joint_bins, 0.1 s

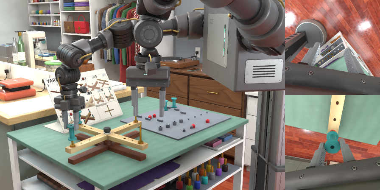R joints 88 6 -117 46 -68 17 68, 659 -177 158, 0 0 -100, -91 41 0, 35. L joints 120 40 -114 134 -72 14 76, 401 259 335, 0 0 -100, 96 -27 0, 60. Torso joints 895. Base. Camera 509 1138 600, -10 -97 -24, -99 11 -1

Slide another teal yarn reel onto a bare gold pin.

126 127 128 126 129 128 127 0 128 128 128 128 128 128 128 139 128 128 128 128
